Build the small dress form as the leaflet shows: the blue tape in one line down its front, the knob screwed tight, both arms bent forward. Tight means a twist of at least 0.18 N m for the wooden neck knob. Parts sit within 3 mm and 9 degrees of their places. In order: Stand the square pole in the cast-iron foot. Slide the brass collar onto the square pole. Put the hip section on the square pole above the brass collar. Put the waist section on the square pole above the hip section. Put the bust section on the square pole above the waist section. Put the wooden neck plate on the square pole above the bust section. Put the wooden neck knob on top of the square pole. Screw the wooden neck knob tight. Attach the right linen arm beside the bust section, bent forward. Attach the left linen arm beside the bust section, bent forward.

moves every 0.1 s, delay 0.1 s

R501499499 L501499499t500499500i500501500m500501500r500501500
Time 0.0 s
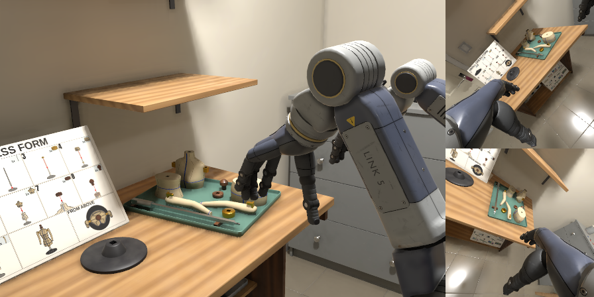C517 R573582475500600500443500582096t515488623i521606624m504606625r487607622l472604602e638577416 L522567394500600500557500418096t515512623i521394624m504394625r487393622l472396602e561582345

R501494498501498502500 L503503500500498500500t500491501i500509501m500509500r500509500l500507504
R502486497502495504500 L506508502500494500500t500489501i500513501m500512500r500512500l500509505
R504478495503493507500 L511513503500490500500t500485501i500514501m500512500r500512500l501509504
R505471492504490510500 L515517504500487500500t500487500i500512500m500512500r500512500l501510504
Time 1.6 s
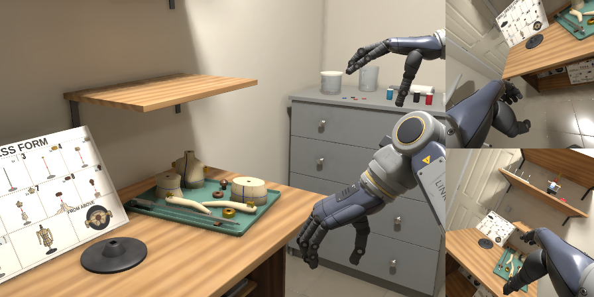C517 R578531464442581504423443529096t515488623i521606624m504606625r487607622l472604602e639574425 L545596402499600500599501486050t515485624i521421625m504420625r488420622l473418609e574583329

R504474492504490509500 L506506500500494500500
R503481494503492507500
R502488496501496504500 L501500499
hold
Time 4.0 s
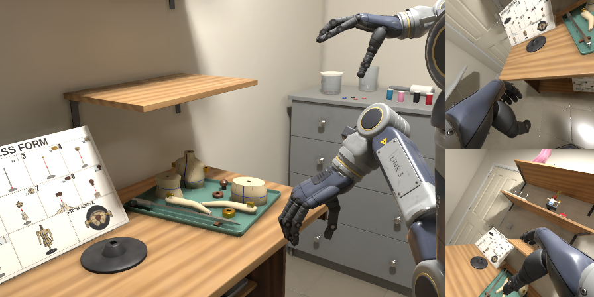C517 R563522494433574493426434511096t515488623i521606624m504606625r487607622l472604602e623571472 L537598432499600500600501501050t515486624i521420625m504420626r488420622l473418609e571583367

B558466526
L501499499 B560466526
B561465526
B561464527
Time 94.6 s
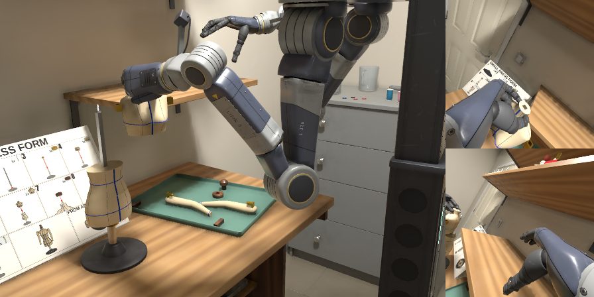C517 R498522580439574473426434488096t515488623i521606624m504606625r487607622l472604602e565571574 L454530486480535592598499522018t515476624i515431625m506455563r490457556l478458551e529581447

L489455497501489500500
L483459496500488500500
L476466494500487500500e457472480
L469480489501487501500
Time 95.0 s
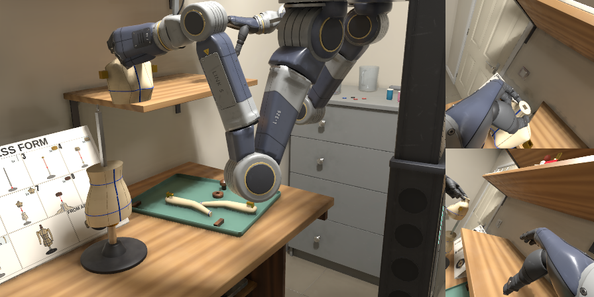C517 R498522580439574473426434488096t515488623i521606624m504606625r487607622l472604602e565571574 L447514485466535587593499537018t515476624i515431625m506455563r490457556l478458551e513573438

L466493483501489501500
L472502484500492500500
L481506487500494500500
L492504493
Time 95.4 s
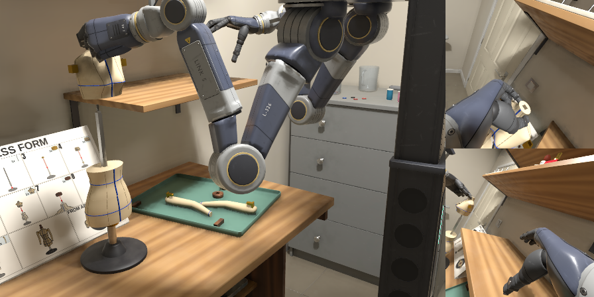C517 R498522580439574473426434488096t515488623i521606624m504606625r487607622l472604602e565571574 L432512477453534581586499551018t515476624i515431625m506455563r490457556l478458551e506568435

L499501498
hold
hold
hold
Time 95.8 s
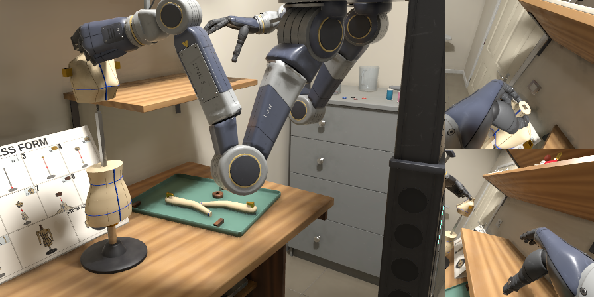C517 R498522580439574473426434488096t515488623i521606624m504606625r487607622l472604602e565571574 L431513476452534581586499551018t515476624i515431625m506455563r490457556l478458551e506568435

hold
hold
L503498501
hold
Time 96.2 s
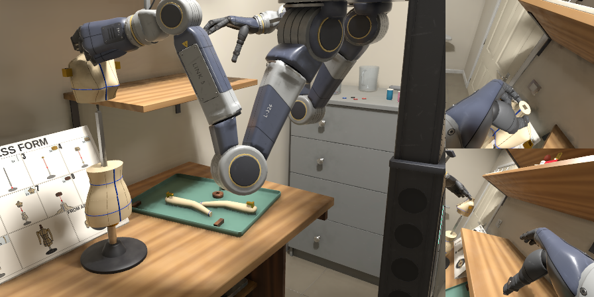C517 R498522580439574473426434488096t515488623i521606624m504606625r487607622l472604602e565571574 L431513477452534581586499551018t515476624i515431625m506455563r490457556l478458551e506568435

hold
L502499500
hold
hold
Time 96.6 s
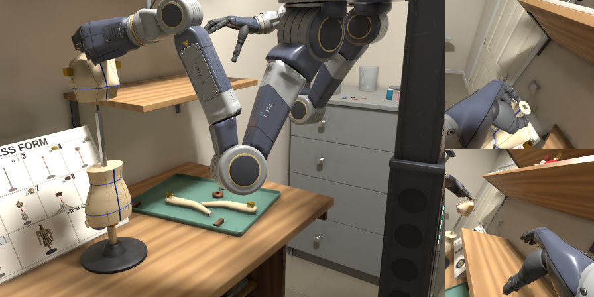C517 R498522580439574473426434488096t515488623i521606624m504606625r487607622l472604602e565571574 L431513477452534581586499551018t515476624i515431625m506455563r490457556l478458551e506568435

L502502498500501500500
L502506497
L502507498500501501500
L502508500
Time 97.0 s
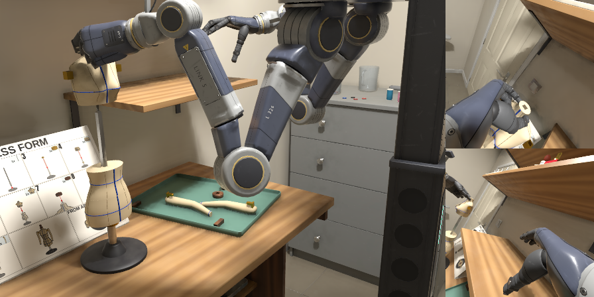C517 R498522580439574473426434488096t515488623i521606624m504606625r487607622l472604602e565571574 L431515476453534582586499550018t515476624i515431625m506455563r490457556l478458551e509570436

L502509500
L501508500
L501508500
L502508500
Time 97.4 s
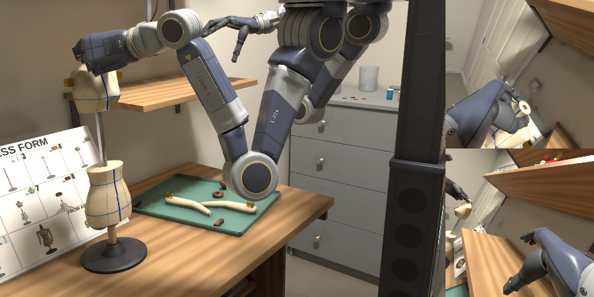C517 R498522580439574473426434488096t515488623i521606624m504606625r487607622l472604602e565571574 L431519476453534582587499550018t515476624i515431625m506455563r490457556l478458551e513573439

L502504500
hold
hold
L502508500
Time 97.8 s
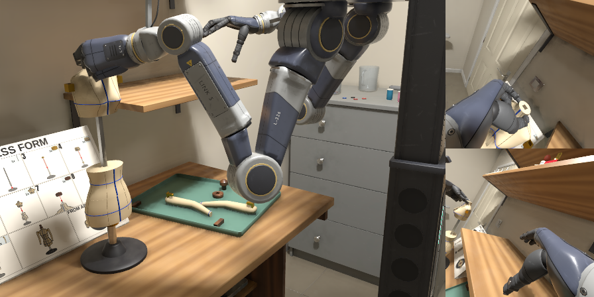C517 R498522580439574473426434488096t515488623i521606624m504606625r487607622l472604602e565571574 L431520476453534582587500550018t515476624i515431625m506455563r490457556l478458551e514574439

L502519500
L502528500
L502533500e532514514
L502536500
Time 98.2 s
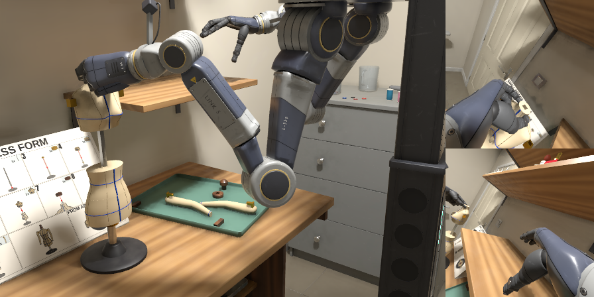C517 R498522580439574473426434488096t515488623i521606624m504606625r487607622l472604602e565571574 L431532476453534582587499550018t515476624i515431625m506455563r490457556l478458551e525579445

L502536500
L502533500t501483495
L501530500
L501523500
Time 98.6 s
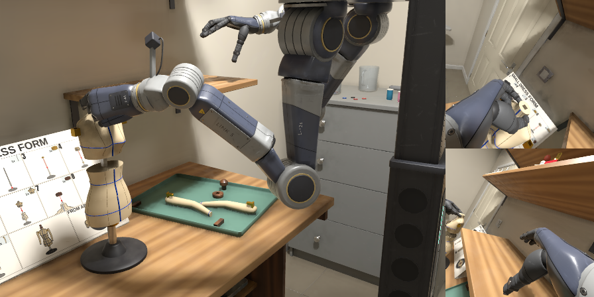C517 R498522580439574473426434488096t515488623i521606624m504606625r487607622l472604602e565571574 L432547476453534582587500550018t515476624i515430625m506455563r490457556l478458551e538583454

L502515499
L502506499
hold
L501500500
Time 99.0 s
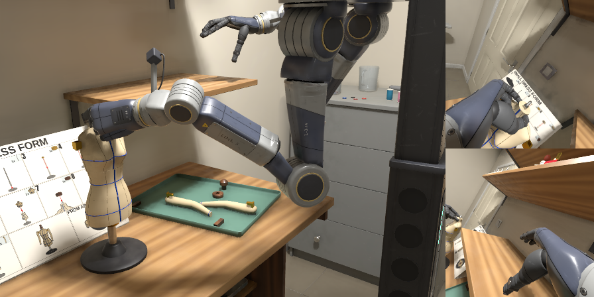C517 R498522580439574473426434488096t515488623i521606624m504606625r487607622l472604602e565571574 L432552476453534582587500550018t515476624i515430625m506455563r490457556l478458551e540583456

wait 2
Lt501492498i501508498
Lt499500500i499500500
Lt500501500i500498500
Lt500502500i500497500
Lt500503500i501497500
Lt500508500i500493500m500501503r500501502l500501501
